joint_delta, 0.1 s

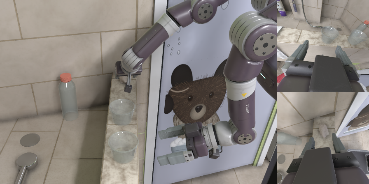R joints -13 57 58 19 127 -62 -54, 558 -238 1024, 13 -70 -71, -98 -18 0, 61. L joints 8 31 84 80 -12 -82 -3, 442 194 1039, 92 -8 -39, -9 -100 0, 94. Torso joints 936. Camera 541 804 1643, -3 -83 -56, -100 2 3

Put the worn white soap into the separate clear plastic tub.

R508513491496499502498500 L499500500500501500500500
